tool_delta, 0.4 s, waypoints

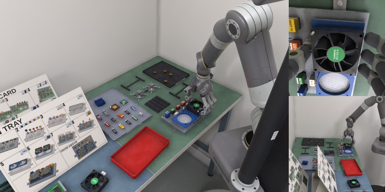R 258 818 933, -3 100 3, 70 4 -71, 84, tips 0 -56 176, 30 52 178, 0 51 178, -30 51 178. Base. Camera 885, -2 63 78, 100 3 0

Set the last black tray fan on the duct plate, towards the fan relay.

R455490458499500484506t500499500i500504500m500504500r500504500 B500500500
